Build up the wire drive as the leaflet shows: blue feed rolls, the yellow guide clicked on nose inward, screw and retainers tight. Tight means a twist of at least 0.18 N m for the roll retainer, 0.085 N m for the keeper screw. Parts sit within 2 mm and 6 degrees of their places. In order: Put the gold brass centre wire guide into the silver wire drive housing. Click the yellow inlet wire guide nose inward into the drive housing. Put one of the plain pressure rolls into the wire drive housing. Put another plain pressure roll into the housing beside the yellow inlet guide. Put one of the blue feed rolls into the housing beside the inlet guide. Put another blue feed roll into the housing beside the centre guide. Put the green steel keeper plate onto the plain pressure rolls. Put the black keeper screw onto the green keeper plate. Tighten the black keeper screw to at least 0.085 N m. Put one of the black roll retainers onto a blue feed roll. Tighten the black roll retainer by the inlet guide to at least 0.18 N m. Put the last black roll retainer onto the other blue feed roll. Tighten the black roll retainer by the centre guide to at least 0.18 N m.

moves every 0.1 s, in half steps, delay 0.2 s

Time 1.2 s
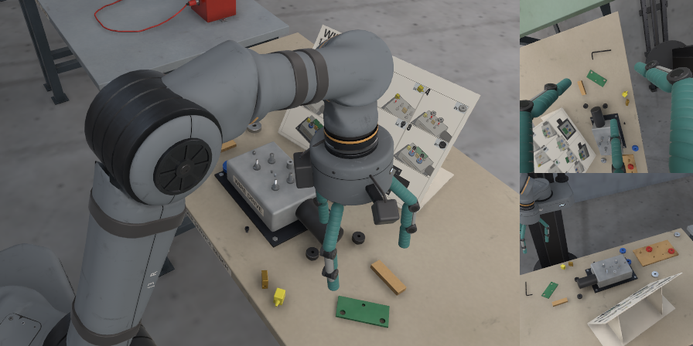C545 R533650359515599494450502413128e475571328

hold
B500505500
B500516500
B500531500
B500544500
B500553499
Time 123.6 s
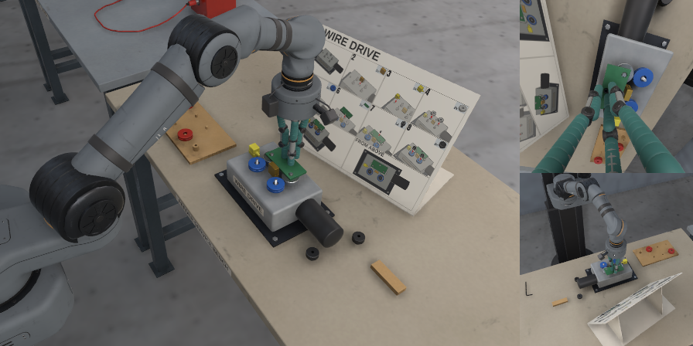C545 R518695459500600501500501400015e478605418

hold
hold
hold
hold
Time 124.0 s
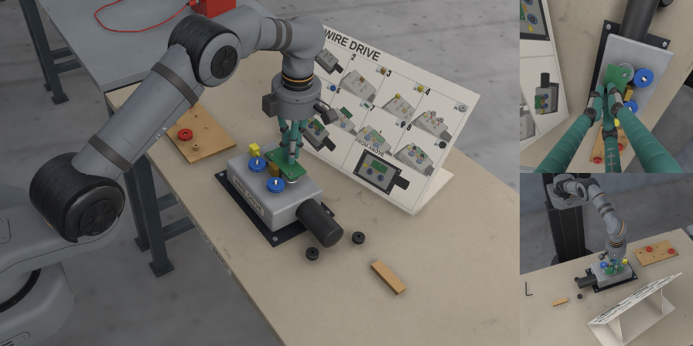C545 R518695459500600501499501400009e478605418

hold
hold
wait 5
R502500498500544500500
R502500498500590500500
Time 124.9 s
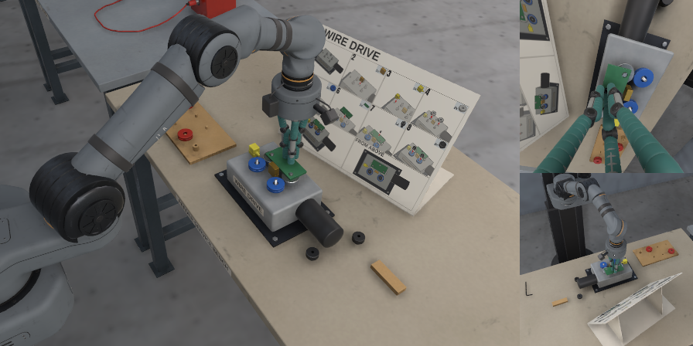C545 R518695459500600501499501400008e478605418

R502500498500604500500
R502500498500606500500
R502500498500608500500
R502500498500608500500
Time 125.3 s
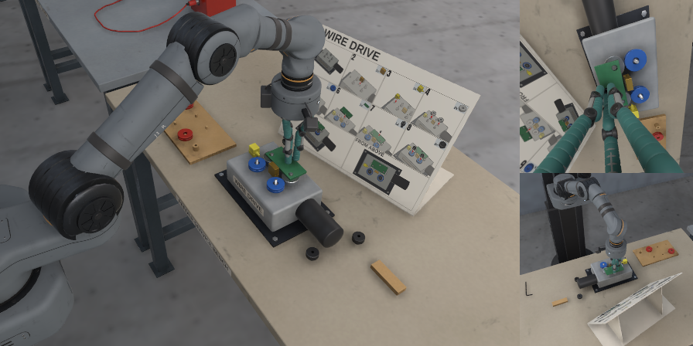C545 R518695459501600501433501426008e477604419

R502500498500608500500
R502500498500606500500
R502500498502606500500
R502500498502606500500
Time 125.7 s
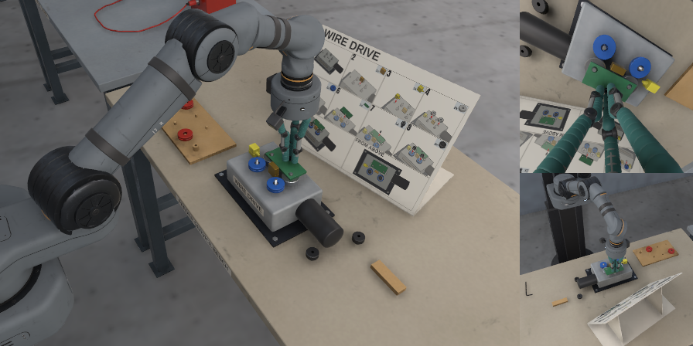C545 R518695459501600501401501488008e477603420

R502500498500606502500
R502500498500608502500
R502500498500608500500
R502500498500606500500
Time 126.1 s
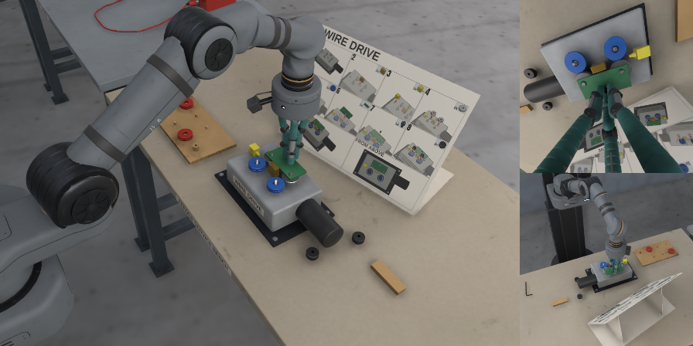C545 R518695459500600501430499571008e476603421

R502500498500606500500
R502500498500606500500
R502500498500608500500
R502500498500608500500
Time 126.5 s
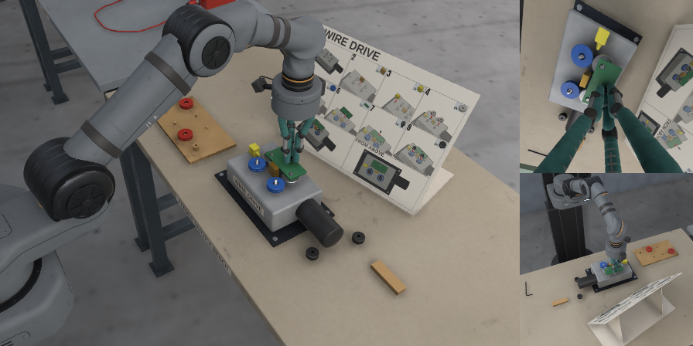C545 R518695459500600501502499600008e475603422

R500500498500606500500e498498500
R500500498500606500500
R502500498500606500500
R502500498500606500500
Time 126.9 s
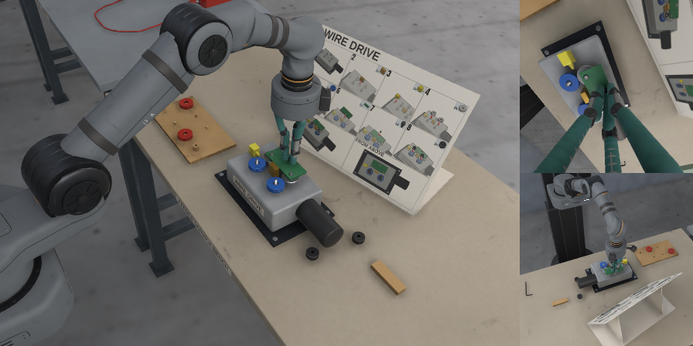C545 R518695459500600501574499567008e474602423

R500500498500606500500
R500500498500608502500
R500500498500608502500
R500500498498606500500
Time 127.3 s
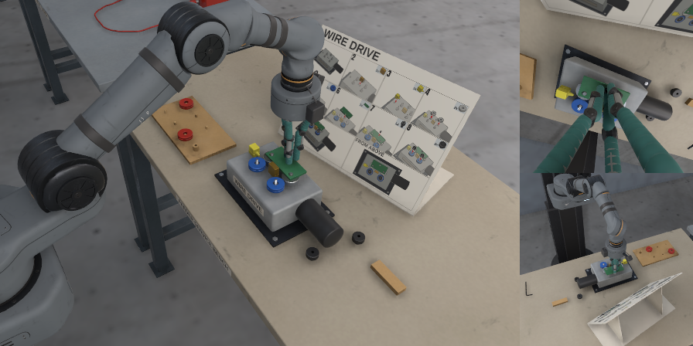C545 R518695459500600502600500492008e473603424

R500500498498606500500
R500500498500600500500
R500500498500562500500
hold
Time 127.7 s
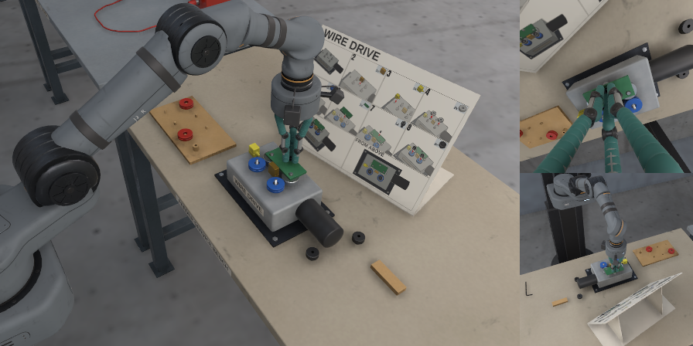C545 R518695459501600501564501424008e471604425

hold
R500500498500500500500
hold
hold
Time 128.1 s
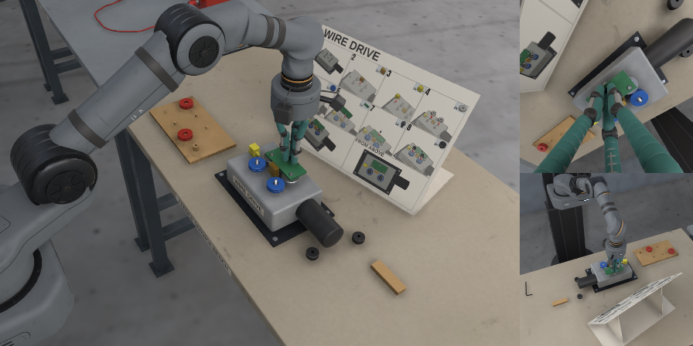C545 R518695459501600501557501418008e471604426

R500500498498498500514
R500500498498498500506
hold
R500500502
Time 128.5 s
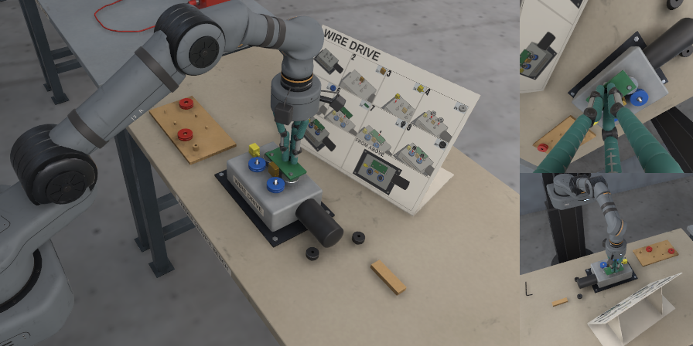C545 R518695459501600501557500418013e471604426

R500500504500492500500
R500500502500454500500
R500500500500414500500
R500500500500396500500
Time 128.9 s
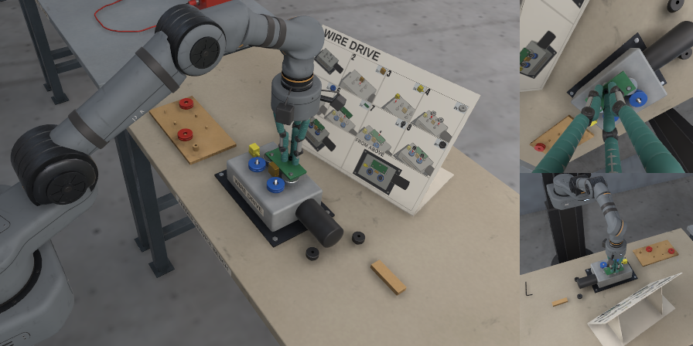C545 R518695459501600501568500427015e472604426

R500500500500394500500
R498498500500392500500
R498500500500394500500
R500500500500394500500
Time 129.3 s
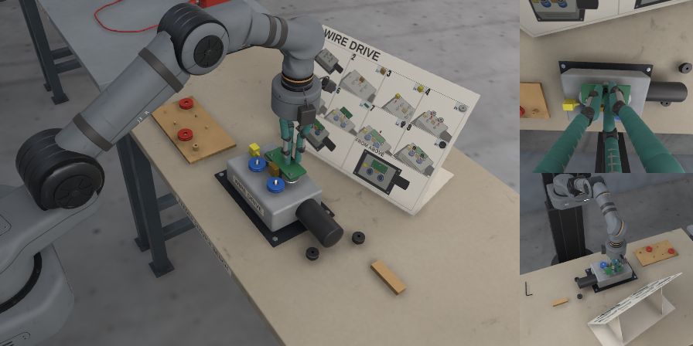C545 R518695459501600501600499498015e473603424

R502500500500392500500
R502500500500392500500
R500500500500392500500
R500500500500394500500
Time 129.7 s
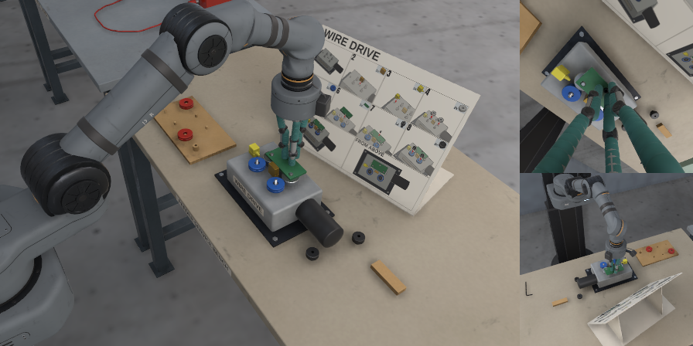C545 R518695459501600501577499564015e474603423

R500500500500392500500
R500500500500392500500
R500500500500392500500
R500498500500392500500
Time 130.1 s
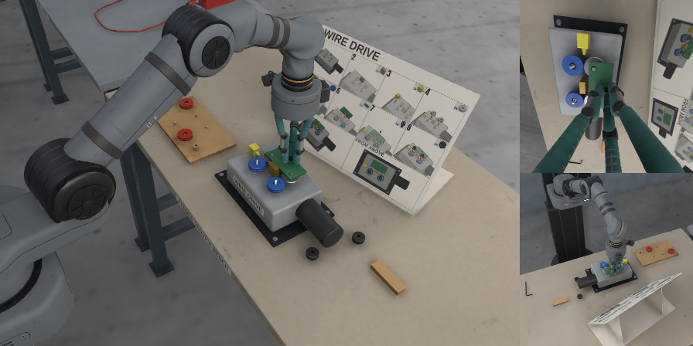C545 R518695459501600501496499600015e475603422

R500500500500394500500
R500500500500394500500
R500500500500392500500
R500500500498392500500
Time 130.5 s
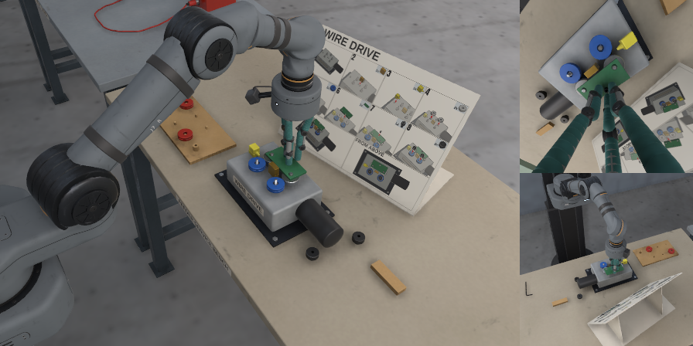C545 R518695459501600501432500573015e476603420

R500500498498394500500
R500500500500394500500
R500500500500392500500
R500500500500392500500
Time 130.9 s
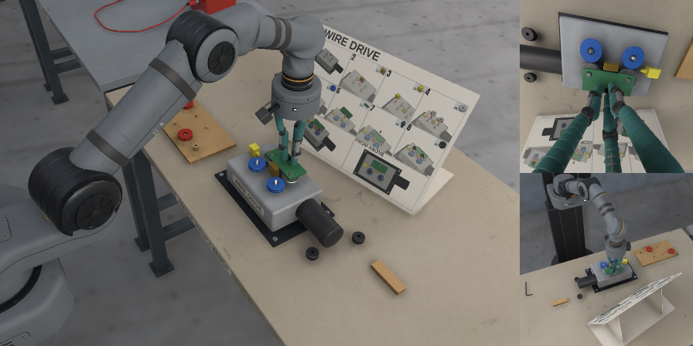C545 R518695459501600501400501491015e477604419

R500500500500392500500
R500500500500394500500
R500500500500394500500
R500500500500392498500
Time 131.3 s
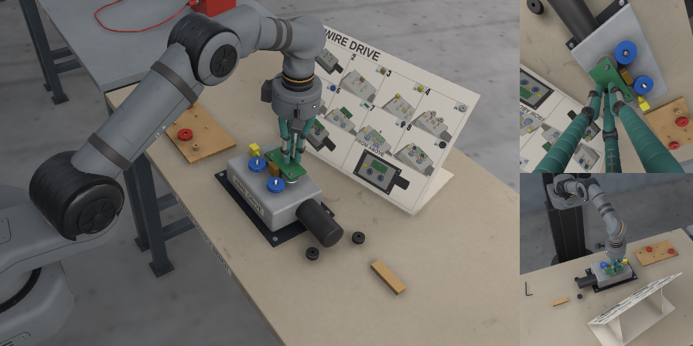C545 R518695459500600501431501428015e477604419

R500500500500400498500
R500500500500438500500
hold
hold
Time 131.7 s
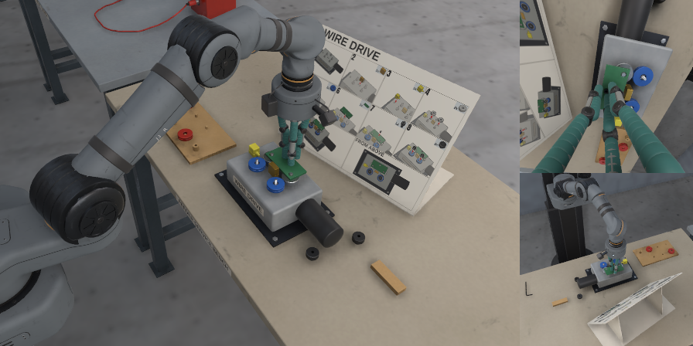C545 R518695459501600501499501400015e478605418

R500500500500500500485
hold
hold
hold
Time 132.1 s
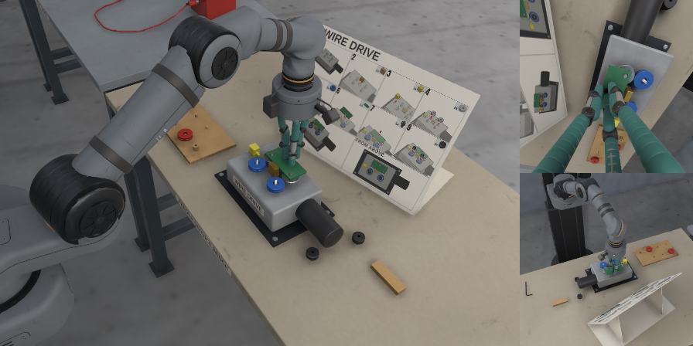C545 R518695459500600501503501400010e478605418

hold
hold
hold
hold
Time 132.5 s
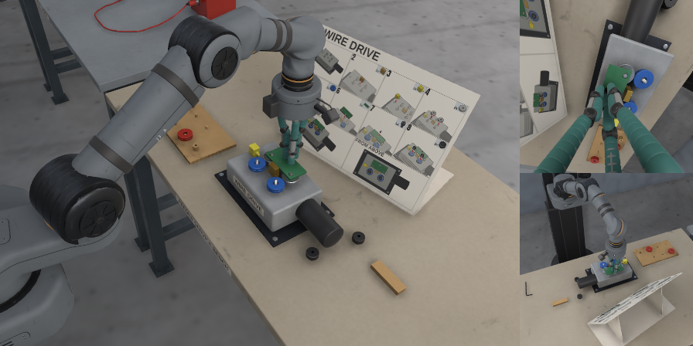C545 R518695459500600501503501400009e478605418

R502500498500546500500
R502500498500592500500
R502500498500606500500
R502500498500606500500
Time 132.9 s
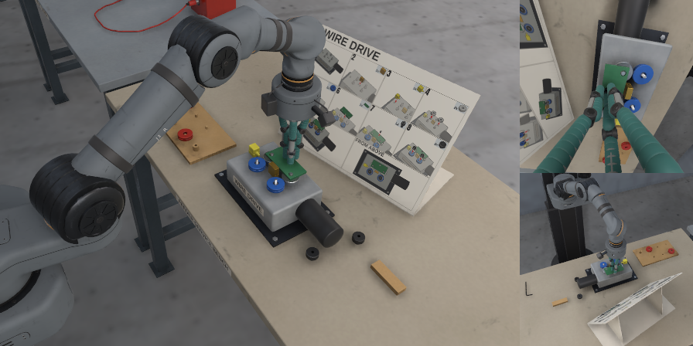C545 R518695459501600501469501405009e478604418

R502500498500608502500
R502500498500608502500
R502500498500608500500
R502500498500608500500
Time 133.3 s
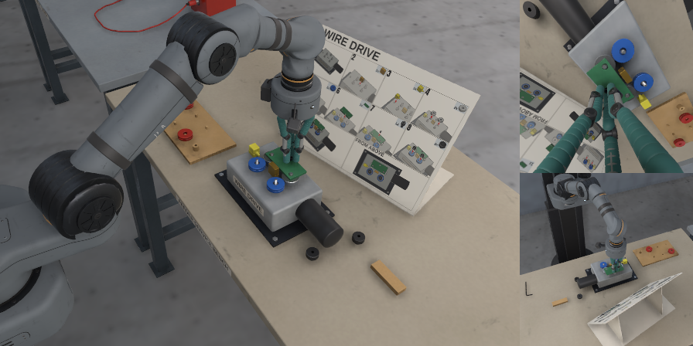C545 R518695459500600501415501448009e477604419

R502500498500608500500
R502500498500606500500
R502500498500606500500
R502500498500608500500
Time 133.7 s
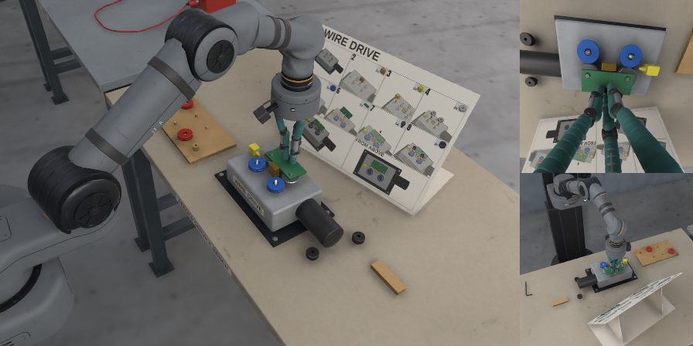C545 R518695459501600501407500536009e476603420

R502500498500608500500
R502500498502608500500
R502500498502608500500
R502500498500606500500
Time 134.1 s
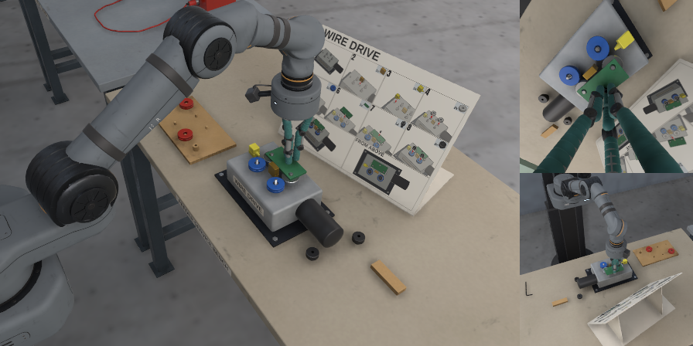C545 R518695459501600501453500588009e476603421

R502500498500608502500
R502500498500608500500
R500500498500606500500
R500500498500608500500
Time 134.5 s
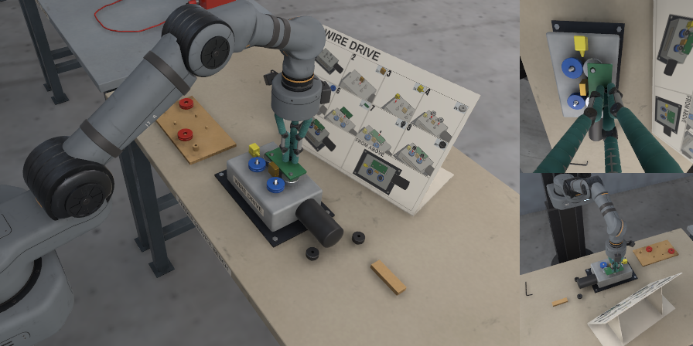C545 R518695459500600501541499591009e475603423

R500500498500608500500
R502500498500606500500
R502500498500606502500
R500500498500608502500
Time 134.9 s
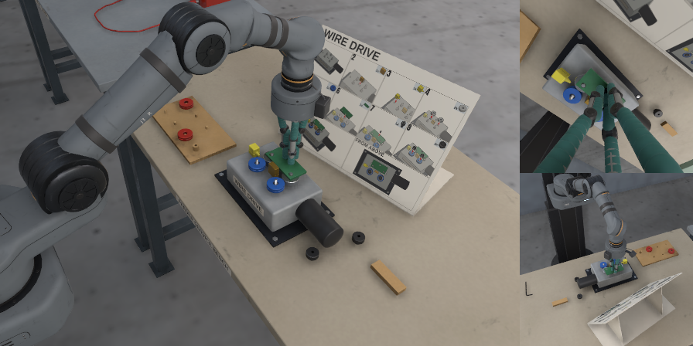C545 R518695459501600501595499532009e473603424

R500500498498608500500
R500500498498608500500
R500500498500608500500
R500500498500600500500
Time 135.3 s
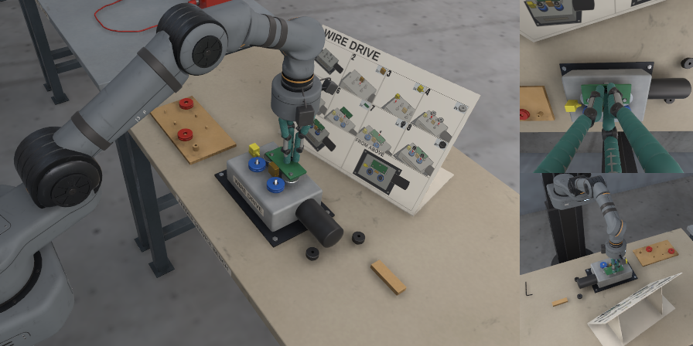C545 R518695459500600501588500453009e472604425

R500500498498562500500
hold
R502500498500502500500
hold
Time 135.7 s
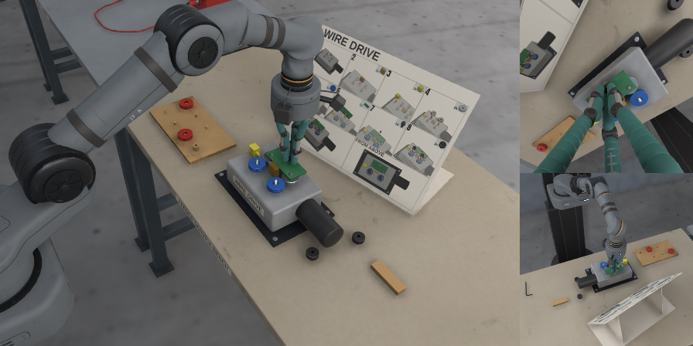C545 R518695459501600501556500417009e471605426

hold
R500500498500500500514
R500500498500500500506
hold
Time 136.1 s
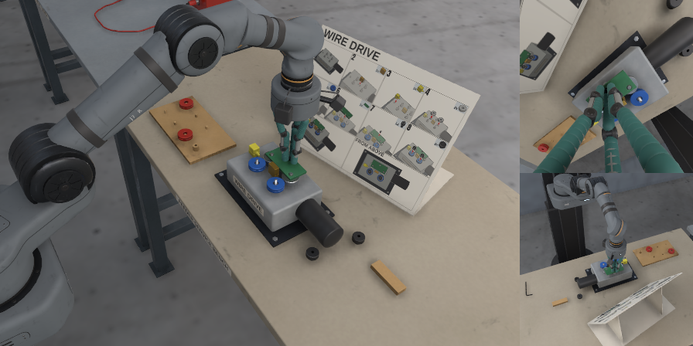C545 R518695459501600501556501417009e471605426

R500498502
R500500502500490500500
R500500502500454500500
R500500500500414500500
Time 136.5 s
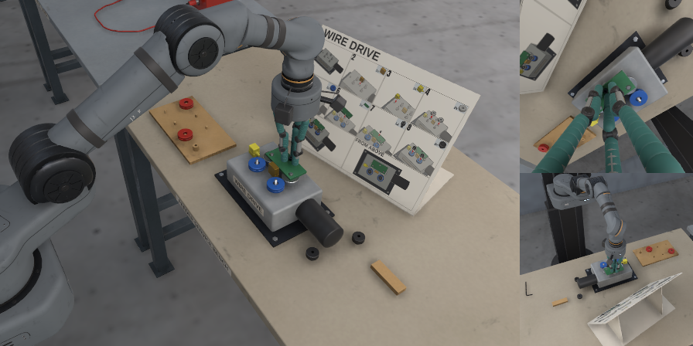C545 R518695459501600501558500419015e471605426

R500500500500396500500
R500500500500392500500
R500498502500394500500
R500500500500394500500
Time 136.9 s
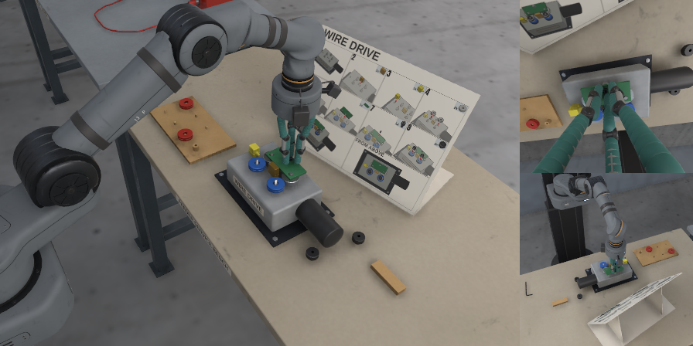C545 R518695459500600501597500478015e473604425

R500500500500392500500
R500500500500392500500
R500500500500392500500
R500500500500394500500
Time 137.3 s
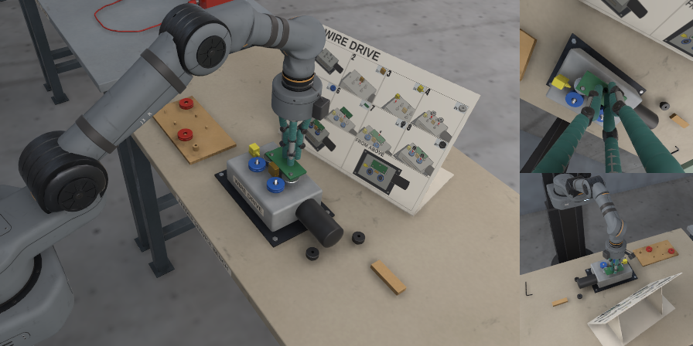C545 R518695459500600501583499555015e474603424

R500500500500394500500
R500500500500394500500
R500500500500392500500
R500500500500392500500
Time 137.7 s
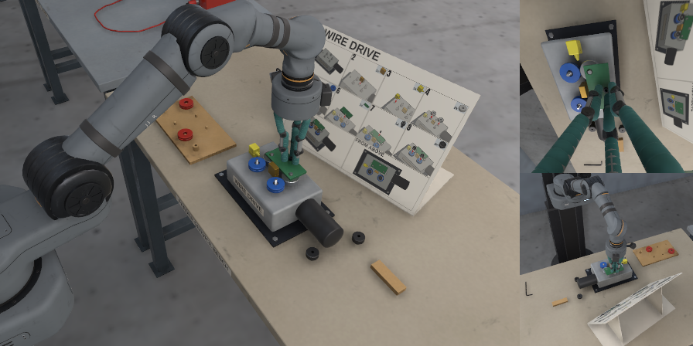C545 R518695459500600500517500598015e475603422

R500500500500392500500
R500500500500394500500
R500500500500394500500
R500500500500394500500
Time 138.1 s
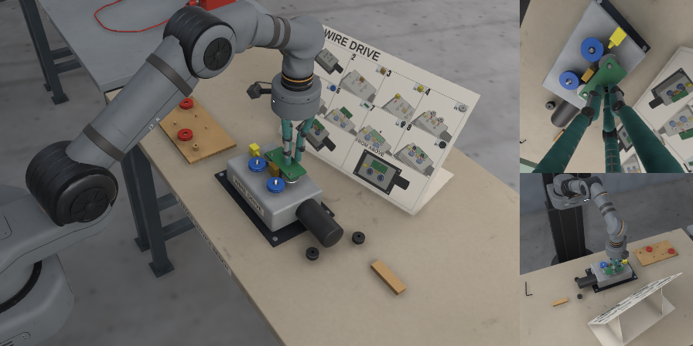C545 R518695459501600500448500586015e476603421

R500500500500394500500
R500500500500394500500
R500500500500392500500
R500500500500392500500
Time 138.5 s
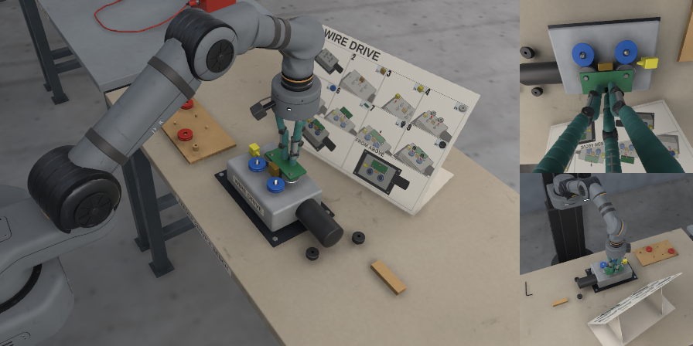C545 R518695459501600501401501512015e477603420

R500500498498394500500
R500500500498394500500
R500500500500392500500
R500500500500392500500
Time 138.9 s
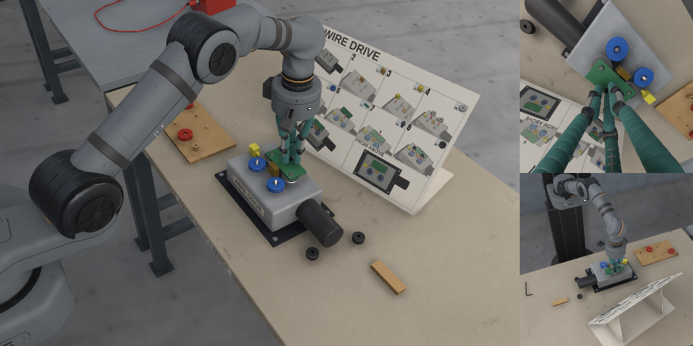C545 R518695459501600501423501436015e477604419

R500500500500394500500
R500500500500400500500
R500500502500438500500
R500500500500480500500
